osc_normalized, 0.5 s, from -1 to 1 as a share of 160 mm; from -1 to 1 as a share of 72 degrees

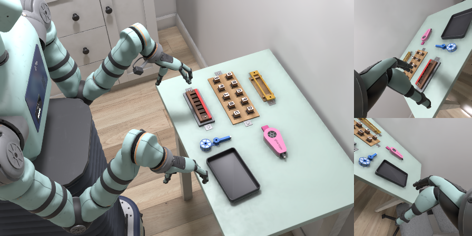R 437 -166 947, 0 0 -100, 100 0 0, 81, tips 13 -10 103, 18 89 104, 3 90 105. L 424 195 936, 0 0 -100, -100 0 0, 81, tips 13 10 103, 18 -89 104, 3 -90 105. Base. Camera 446 -766 1959, -1 62 -78, 100 -5 -6

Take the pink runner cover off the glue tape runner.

[0.007, 0.001, -0.002, 0.000, 0.000, 0.000, -1.00, 0.000, 0.000, 0.000, 0.000, 0.000, 0.000, 0.000, 0.000, 0.000, 0.007, 0.001, -0.003, 0.000, 0.000, 0.000, -1.00, 0.000, 0.000, 0.000, 0.000, 0.000, 0.000, 0.000, 0.000, 0.000, 0.766, 0.082, 0.071]
